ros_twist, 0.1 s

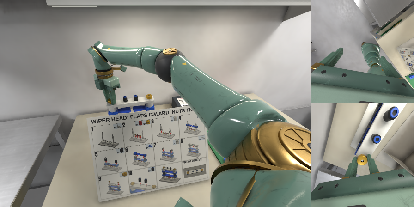R 610 -328 208, 0 1 -100, -100 -9 0, 29. L 425 304 401, 0 0 -100, 0 -100 0, 110. Base. Head -49 35. Camera 106 -65 568, 54 -61 -58, -75 -66 0

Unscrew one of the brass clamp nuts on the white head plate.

right_twist: {linear: {x: -0.003, y: 0.003, z: 0.001}, angular: {x: -0.08, y: 0.01, z: 2.21}}
right_gripper: {position: 0.000}
left_twist: {linear: {x: 0.000, y: 0.000, z: 0.000}, angular: {x: 0.00, y: 0.00, z: 0.00}}
left_gripper: {position: 0.110}
cmd_vel: {linear: {x: 0.000, y: 0.000}, angular: {z: 0.00}}
head: {pan: 0.00, tilt: 0.00}
